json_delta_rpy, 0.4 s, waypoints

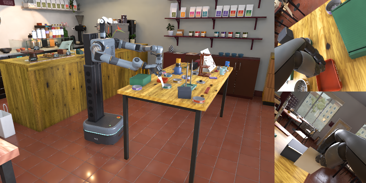R 801 -393 195, 55 6 -83, 82 11 56, 0, tips 17 43 122, 24 55 124, 6 55 124, -13 49 120. L 665 76 137, 2 21 -98, -24 95 20, 0, tips 16 -40 123, 24 -52 124, 6 -51 124, -13 -52 121. Base. Camera 1229 -2039 615, -34 89 -32, 93 36 0

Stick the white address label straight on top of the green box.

{"right": {"position": {"x": 3.4, "y": 2.9, "z": -2.2}, "rotation": {"roll": -0.1, "pitch": 0.1, "yaw": 0.1}, "thumb": {"thumb_x": 2.1, "thumb_y": 9.8, "thumb_z": -3.7}, "index": {"index_x": -1.0, "index_y": -7.6, "index_z": -2.9}, "middle": {"middle_x": 0.0, "middle_y": -4.2, "middle_z": -2.1}, "ring": {"ring_x": -0.1, "ring_y": 0.3, "ring_z": 0.0}}, "left": {"position": {"x": 3.0, "y": 2.0, "z": -2.5}, "rotation": {"roll": -0.1, "pitch": 0.1, "yaw": 0.0}, "thumb": {"thumb_x": 0.4, "thumb_y": -2.1, "thumb_z": -0.3}, "index": {"index_x": 0.0, "index_y": 2.3, "index_z": -0.1}, "middle": {"middle_x": 0.0, "middle_y": -0.3, "middle_z": 0.0}, "ring": {"ring_x": 0.4, "ring_y": 0.5, "ring_z": 0.0}}, "base": {"forward": -92.1, "left": 2.8, "turn_left": -3.6}}
